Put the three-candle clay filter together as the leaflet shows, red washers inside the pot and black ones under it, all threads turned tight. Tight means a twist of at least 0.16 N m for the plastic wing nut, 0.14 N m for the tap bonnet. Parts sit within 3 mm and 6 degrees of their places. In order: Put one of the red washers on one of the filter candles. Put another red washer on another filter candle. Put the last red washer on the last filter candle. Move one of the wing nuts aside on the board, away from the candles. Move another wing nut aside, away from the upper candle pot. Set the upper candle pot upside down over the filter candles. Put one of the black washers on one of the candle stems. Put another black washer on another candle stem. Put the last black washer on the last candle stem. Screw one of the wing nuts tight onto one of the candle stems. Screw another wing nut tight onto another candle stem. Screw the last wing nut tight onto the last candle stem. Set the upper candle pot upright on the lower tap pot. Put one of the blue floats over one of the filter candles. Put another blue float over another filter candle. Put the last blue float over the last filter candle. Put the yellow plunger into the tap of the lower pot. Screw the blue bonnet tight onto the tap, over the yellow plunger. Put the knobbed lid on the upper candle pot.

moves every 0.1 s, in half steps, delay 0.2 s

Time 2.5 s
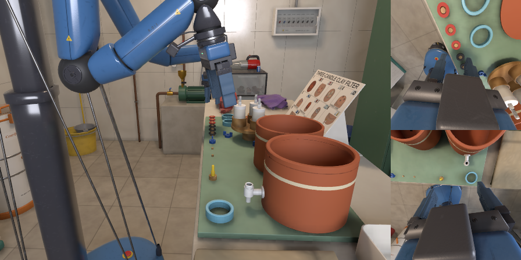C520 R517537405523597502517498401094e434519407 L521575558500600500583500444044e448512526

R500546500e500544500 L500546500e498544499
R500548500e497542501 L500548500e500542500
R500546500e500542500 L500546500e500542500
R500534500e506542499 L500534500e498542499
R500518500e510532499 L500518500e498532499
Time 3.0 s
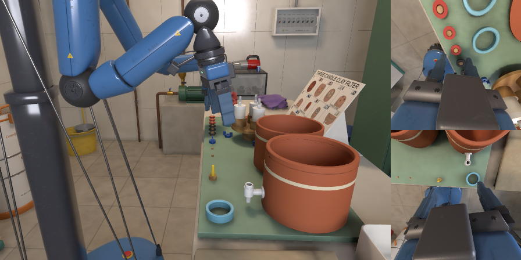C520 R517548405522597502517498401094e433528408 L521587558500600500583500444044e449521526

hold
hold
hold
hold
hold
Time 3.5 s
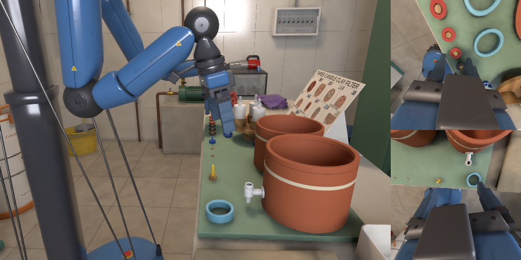C520 R517552405523597502517498401094e434534407 L521590558500600500583500444044e449527526

L500512500
L500524500500498500500
L498534499
L500538500
L500532500
L500518500
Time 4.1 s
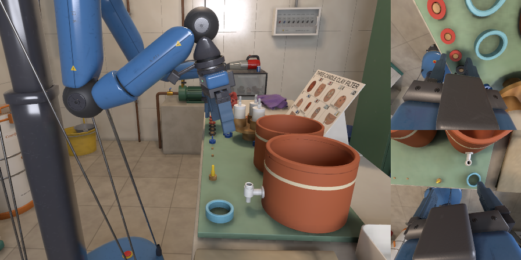C520 R517552405523597502517498401094e434534407 L521595558500600500583500445044e449527526

L500508500
hold
hold
L500498500500500500484
hold
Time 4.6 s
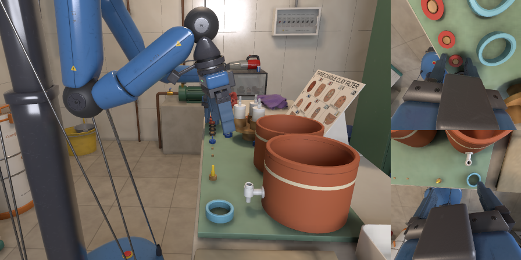C520 R517552405523597502517498401094e434534407 L521600558500600500583500445044e450526526

hold
hold
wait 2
L500498500
L500488500500500500495
L501474498
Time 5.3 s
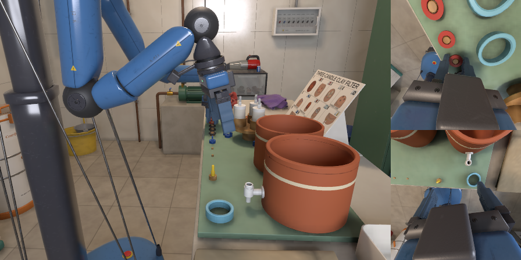C520 R517552405523597502517498401094e434534407 L521600558500600500583500445031e450526526

L506456487
L515440477
L526432460
L537428448
L542424439
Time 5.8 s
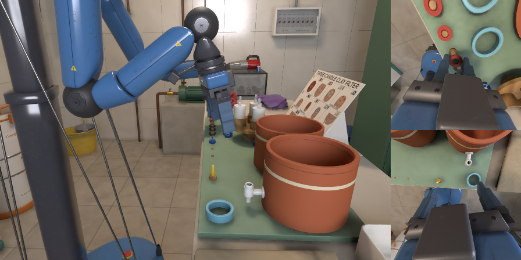C520 R517552405523597502517498401094e434534407 L523590556500600500583500445031e449527525

L545424439
L543426438
L544426436498500499500
L544426436
L544428436
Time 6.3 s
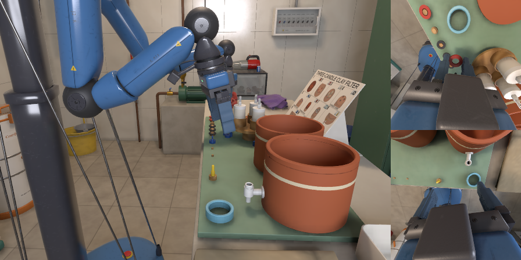C520 R517552405523597502517498401094e434534407 L535570540500600501583500445031e458523521

L547440433
L553456427
L557474420
L558490416
L553502422
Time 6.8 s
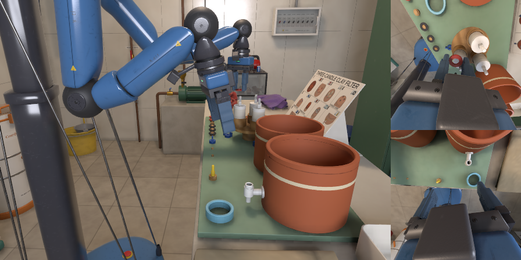C520 R517552405523597502517498401094e434534407 L548552521500600500583500445031e471515515

L546508434
L531512456
L517512478
L505508492
hold
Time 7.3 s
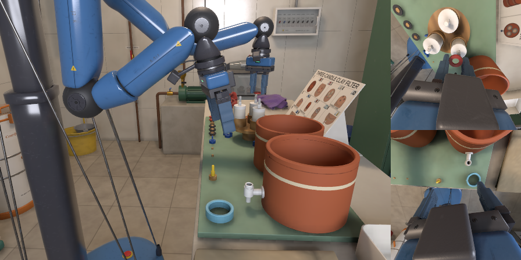C520 R517552405523597502517498401094e434534407 L561553502500600500583500445031e482505507

L499500502
hold
hold
L500506500
L500512500
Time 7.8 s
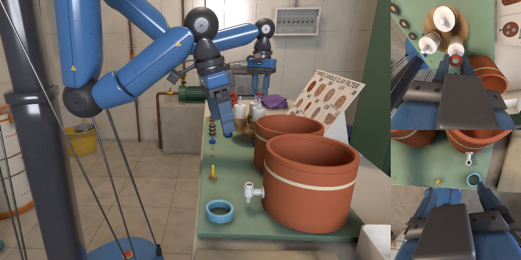C520 R517552405523597502517498401094e434534407 L562554501500600500583500445031e483504506

L500522500
L500532500
L500540500
L500540500500500500513
L500530500
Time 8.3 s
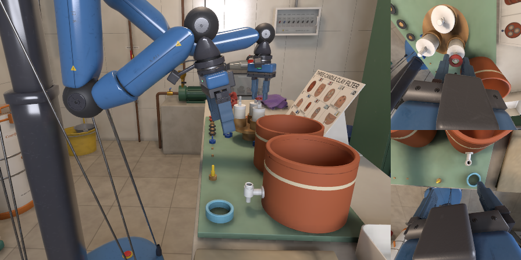C520 R517552405523597502517498401094e434534407 L562559501500600500583500445031e482505506

L500518500
L500508500
hold
hold
hold
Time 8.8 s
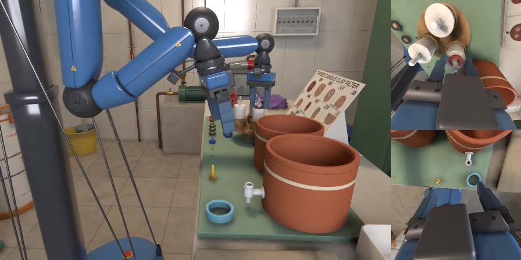C520 R517552405523597502517498401094e434534407 L562566501500600500583500445044e483505506

hold
L500488500
L499474502
L496456507
L489444517
L479444536
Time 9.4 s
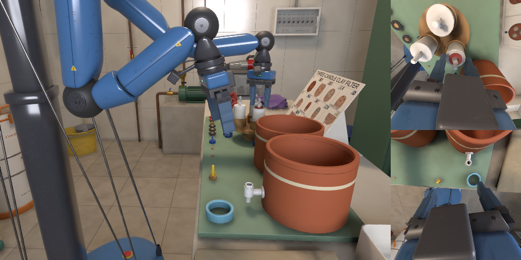C520 R517552405523597502517498401094e434534407 L562563501500600500583500445044e482505506

L467452557
L457466577
L450482587
L448500590
L450516591501500498500
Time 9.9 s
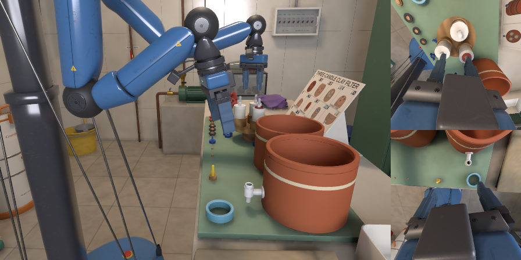C520 R517552405523597502517498401094e434534407 L555550513501600500583499445044e477510512

L451536585502500501500
L454552577
L455562576
L458566575
L459566574
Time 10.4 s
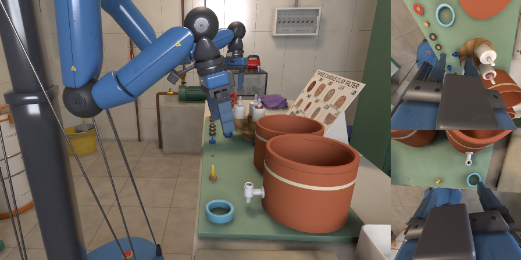C520 R517552405523597502517498401094e434534408 L542556537500600500583500445044e466519521

L459566574
L458566575
L459566574
L462564566
L468558556
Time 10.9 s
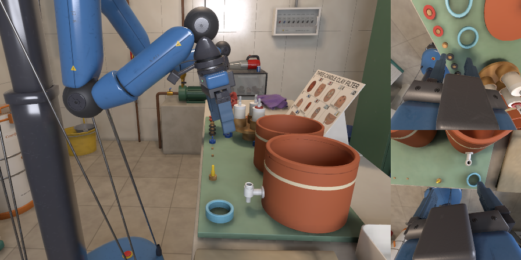C520 R517552405523597502517498401094e434534407 L530575558500600500583500445044e456523528

L479546536
L488530518
L495514508
hold
hold
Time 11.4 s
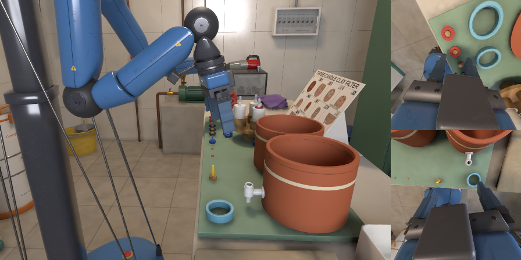C520 R517552405523597502517498401094e434534407 L522590571500600500583500445044e453524532

hold
hold
L500512500
L501524498
L501534498499500502500
L500538500
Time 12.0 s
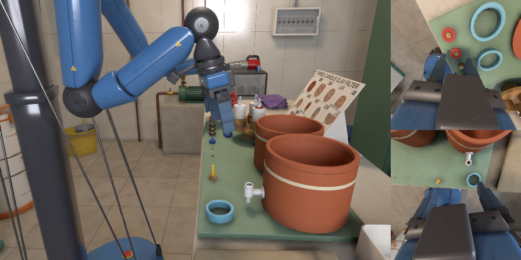C520 R517552405523597502517498401094e434534407 L522591571500600500583500445044e453524532

L500532500
L500520500
hold
hold
L498500499500500500484
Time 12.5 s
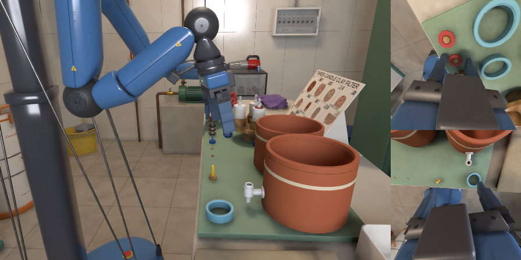C520 R517552405523597502517498401094e434534407 L522600571499600500583500445044e455523533

hold
L500500500
hold
hold
hold
L500498500
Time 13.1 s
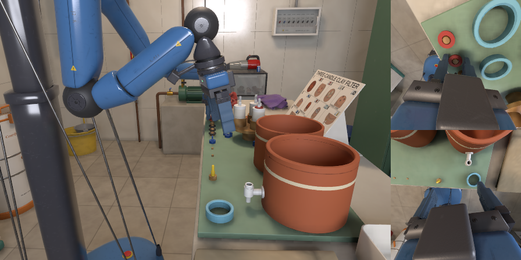C520 R517552405523597502517498401094e434534407 L522600571499600500583500445031e455523533

L500488500
L501476498500500500495
L507458490
L516442479
L526432467
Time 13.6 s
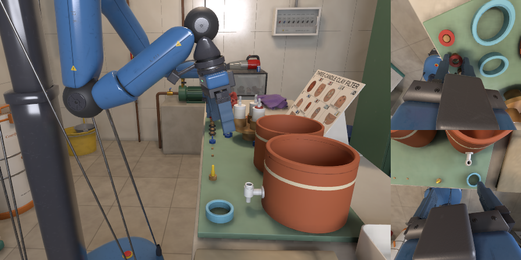C520 R517552405523597502517498401094e434534407 L523596570499600500583500445031e454523533

L536428456
L541426448
L543424445
L545424446
L545426446
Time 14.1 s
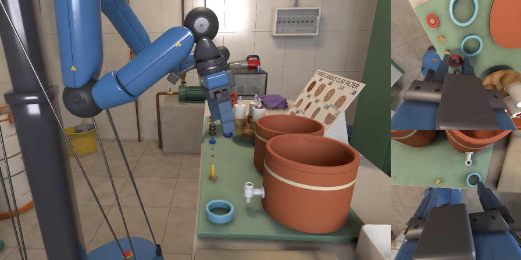C520 R517552405523597502517498401094e434534407 L532577559499600500583501445031e457522529

L545426446
L544428443
L548440438
L553454434
L559472429
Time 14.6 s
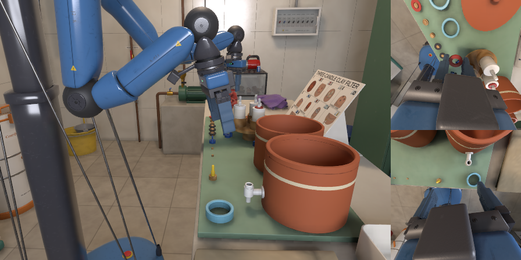C520 R517552405523597502517498401094e434534407 L544556544499600500583501445031e468516525

L561486425
L555500431
L547508442
L531512463
L515512481
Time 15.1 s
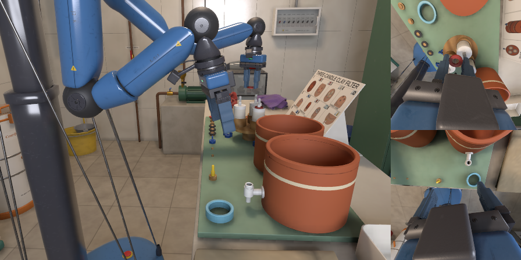C520 R517552405523597502517498401094e434534407 L560552524499600500583501445031e481506518

L504508493
hold
hold
hold
L500504500501502498500
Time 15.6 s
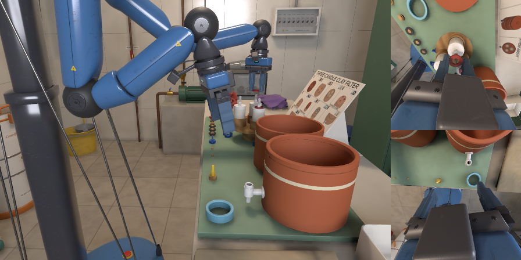C520 R517552405523597502517498401094e434534407 L563554520499600500583500445031e484502515

L500512500
L498524499
L498534499
L500540500
L500540500501500498513
L500530500
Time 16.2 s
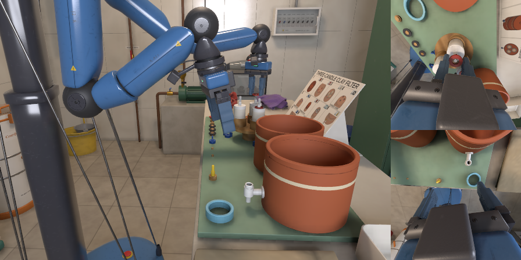C520 R517552405523597502517498401094e434534407 L563559520500600500583500444031e484503515

L500518500
L500508500
hold
hold
hold
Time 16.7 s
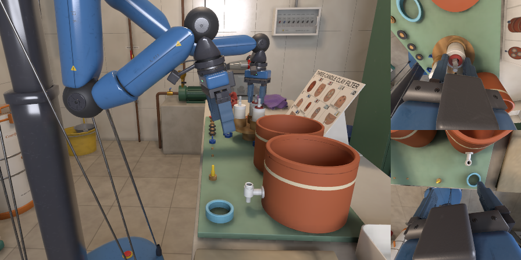C520 R517552405523597502517498401094e434534407 L564566520500600501583500444044e484503515

hold
L500488500
L499474502
L497458505
L490448512
L480444530
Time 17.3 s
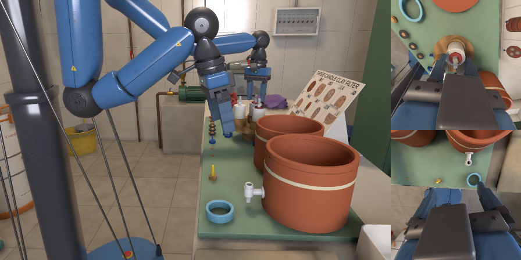C520 R517552405523597502517498401094e434534407 L563562521501600501583500444044e483504515

L467448550
L455464569499500502500
L450480580
L448500583
L446516582
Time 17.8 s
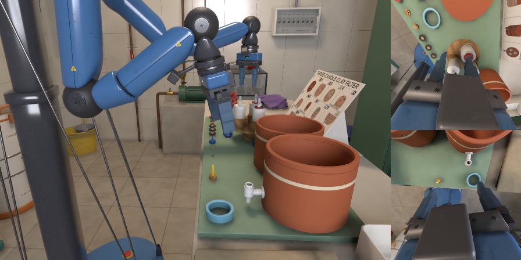C520 R517552405523597502517498401094e434534407 L555550533501600500583500444044e479508520

L450536577
L456550571
L456560567
L456566567
L456568567
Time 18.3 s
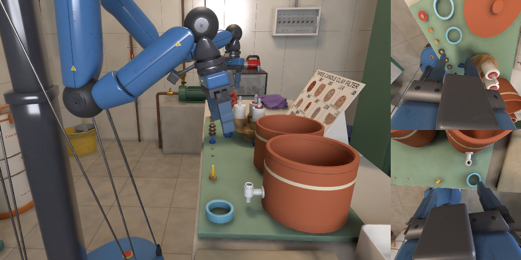C520 R517552405523597502517498401094e434534408 L541558555500600500583500444044e468515528

L456566567
L457566565
L458566564
L463564560
L468558549
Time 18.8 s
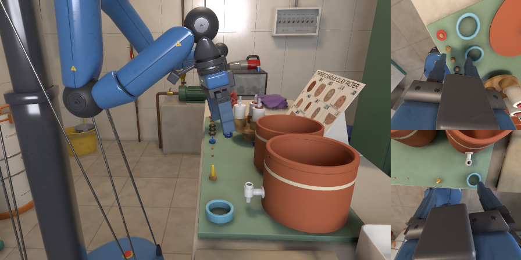C520 R517552405523597502517498401094e434534407 L529577573500600500583500444044e460519534

L479544532
L489528517
L496514507
hold
hold
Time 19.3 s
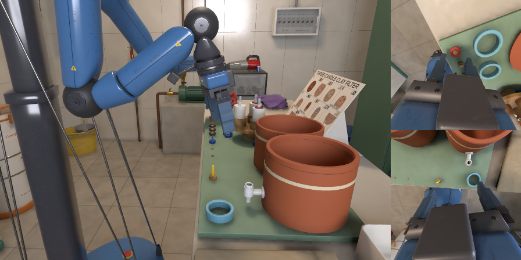C520 R517552405523597502517498401094e434534407 L523590583500600500583500444044e457519539

L500498500
L500500500
L502510501
L502524501
L500534500500498500500
L499538502
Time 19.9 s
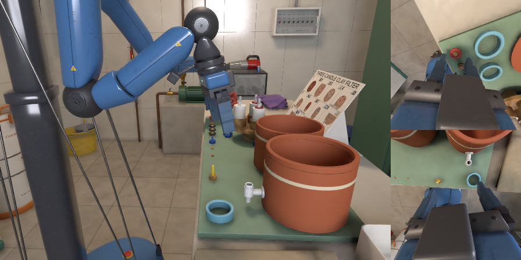C520 R517552405523597502517498401094e434534407 L523592583500600500583500444044e457519539

L499530502
L500518500
L500508500
L500502500
hold
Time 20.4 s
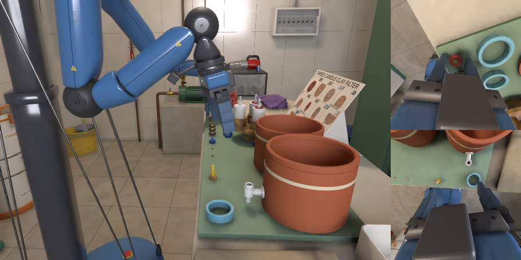C520 R517552405523597502517498401094e434534407 L523600583500600500583500445044e460517541

L500498500500500500484
hold
hold
hold
hold
L500490500
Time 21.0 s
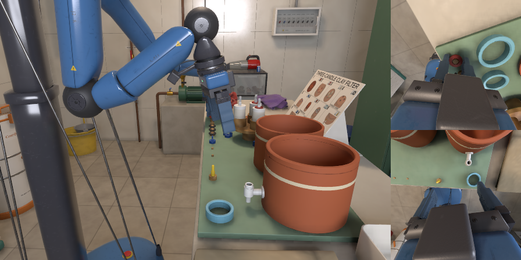C520 R517552405523597502517498401094e434534407 L523600583500600500583500445031e460517541

L499478497500500500495
L503460488
L508446477
L513438458
L517432442
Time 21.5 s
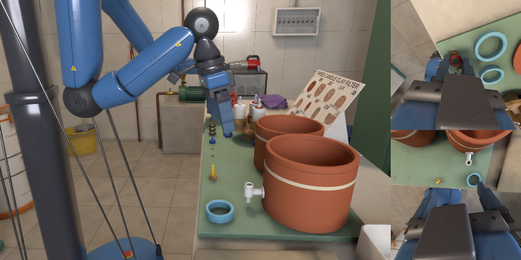C520 R517552405523597502517498401094e434534407 L524593582500600500583500445031e458519539

L519432434
L522432430
L521432428
L521432428
L523432429
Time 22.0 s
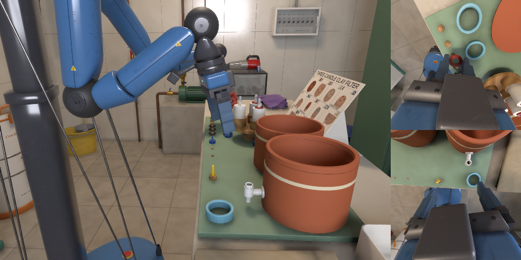C520 R517552405523597502517498401094e434534407 L529574565500600501583500445031e457522531

L523432429498500499500
L525436425501500496500
L526442424501500491500
L528456420501500491500
L528472413500500493500
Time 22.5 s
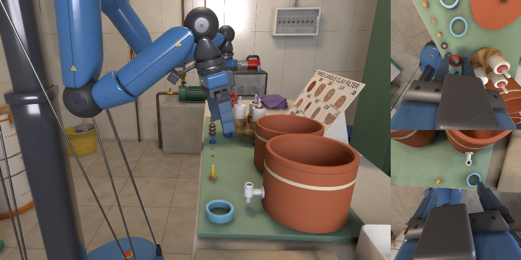C520 R517552405523597502517498401094e434534407 L535556545503600501583498445031e460522524

L529486409
L529496409496500502500
L525506418497500508500
L519512431498500511500
L512512453
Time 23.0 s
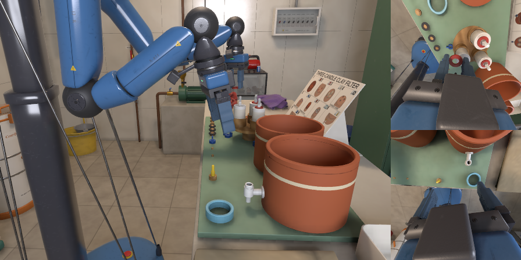C520 R517552405523597502517498401094e434534407 L543551521505600501583496445031e464520515

L506512476498500503500
L501506491499500502500
hold
hold
hold
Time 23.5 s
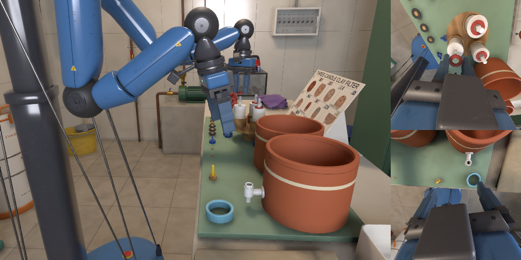C520 R517552405523597502517498401094e434534407 L546554511500600500583500445031e469517511

L500506500
L499512502
L499522502502502501500
L499532502
L500540500500500500500
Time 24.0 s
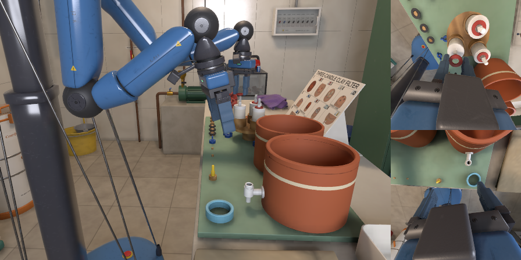C520 R517552405523597502517498401094e434534407 L546556512500600500583500445031e468518511

L500540500500500500513
L500530500
L500520500
hold
hold
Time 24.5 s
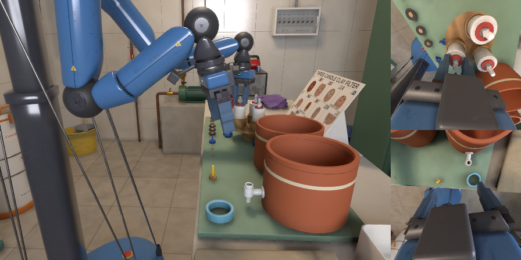C520 R517552405523597502517498401094e434534407 L546565512499600500583501444031e467518511

hold
L500500500
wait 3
L500490500
L500476500
L500458500499500497500
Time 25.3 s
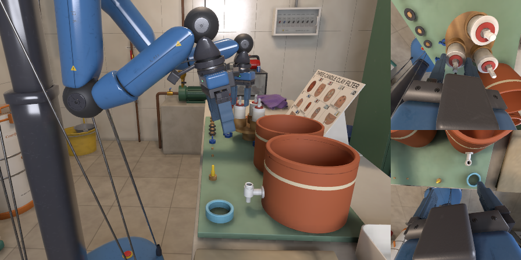C520 R517552405523597502517498401094e434534407 L546566512500600500583501444044e467519511

L500444500499500494500
L502434501499500490500
L503432499499500487500
L503446499500500488500
L502464501500500488500
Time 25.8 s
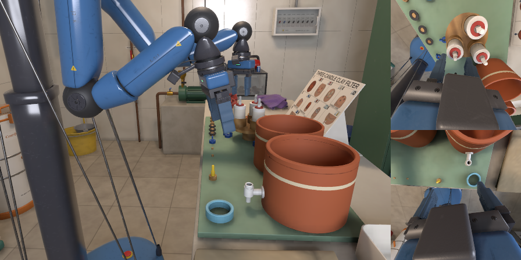C520 R517552405523597502517498401094e434534407 L546554512505600500583496444044e467518511

L502484501
L500496500
hold
hold
B500499499
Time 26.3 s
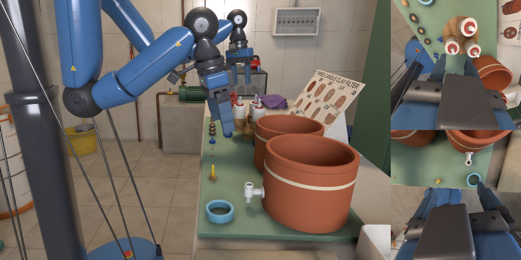C520 R517552405523597502517498401094e434534407 L546545512512599500582490444044e466519511

B501493494
B502480484
L503498495 B503467473
B503458464
B503453460
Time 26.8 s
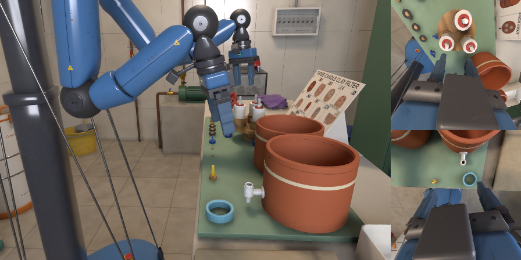C520 R517551398523597500514497401094e434534403 L550545504513599499580489441044e469519506

B503452460
B503457464
B502467472
R495494511 B501480482
hold
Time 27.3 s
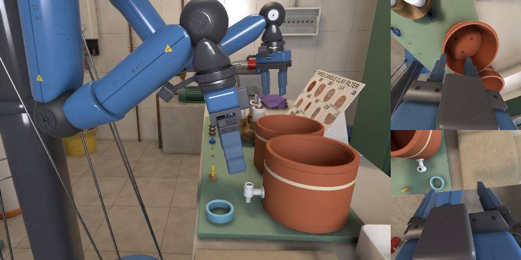C520 R516553356523597499499499400094e434534377 L564545456512599499571490430044e484519474

hold
hold
hold
hold
hold
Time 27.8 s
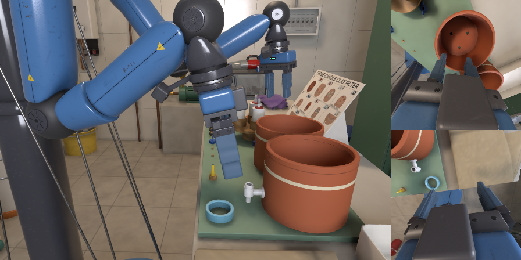C520 R514552354523597497497498400094e434534371 L565545452512599497570490429044e486519467

hold
hold
hold
hold
L491506511501504498505
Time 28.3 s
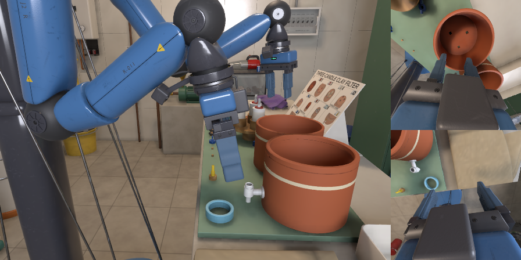C520 R514552352523597498497498400094e434534371 L565545451512599498570490429044e486519466

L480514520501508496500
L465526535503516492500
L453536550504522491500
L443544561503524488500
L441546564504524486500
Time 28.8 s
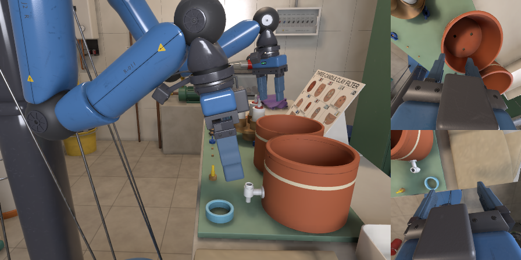C520 R515552353523597498497498400094e434534371 L559549457516599498562488423049e480523469

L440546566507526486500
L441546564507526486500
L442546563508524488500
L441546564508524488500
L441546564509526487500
